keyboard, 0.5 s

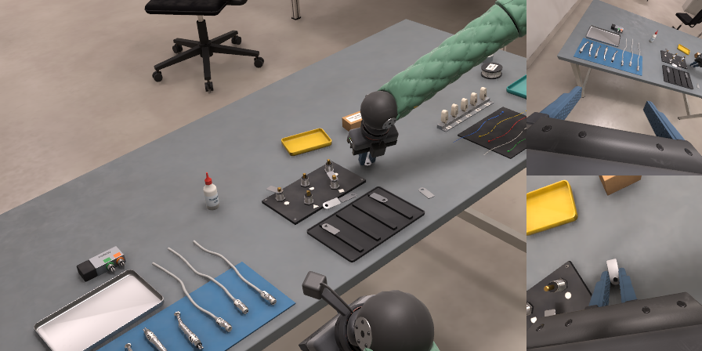R 144 1056 1567, -12 90 42, 96 0 27, 17. L -16 775 721, -45 66 60, 77 -5 63, 110. Camera 1077, -6 57 82, 99 11 0

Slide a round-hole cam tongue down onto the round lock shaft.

R> a27 r56 s6 q6 x17 L> s1
